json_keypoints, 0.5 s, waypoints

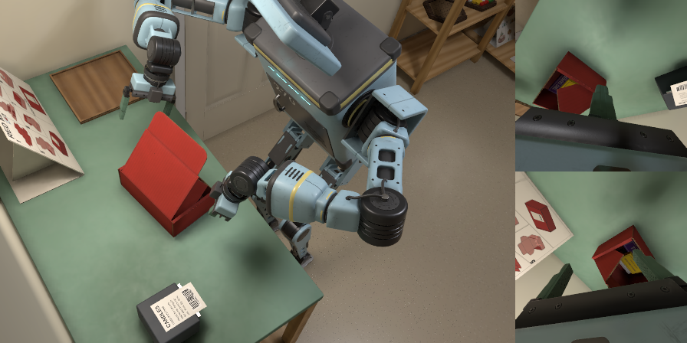R 486 -223 1010, 41 7 -91, -86 36 -36, 110. L 489 119 966, 24 -28 -93, 79 61 1, 0. Base. Camera 934 648 2128, -43 -39 -81, -77 62 11
{"right": {"points": [436.6, -231.1, 1118.9, 541.5, -246.4, 1032.9, 429.5, -199.9, 986.2]}, "left": {"points": [461.2, 153.4, 1077.6, 497.4, 125.6, 966.2, 481.6, 113.3, 965.9]}, "base": [0.0, 0.0, 0.000]}

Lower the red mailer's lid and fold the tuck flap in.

{"right": {"points": [475.6, -218.2, 1147.6, 577.4, -210.5, 1057.0, 455.5, -219.2, 1012.7]}, "left": {"points": [598.1, 173.8, 1030.7, 602.0, 104.8, 932.1, 582.5, 101.8, 935.5]}}
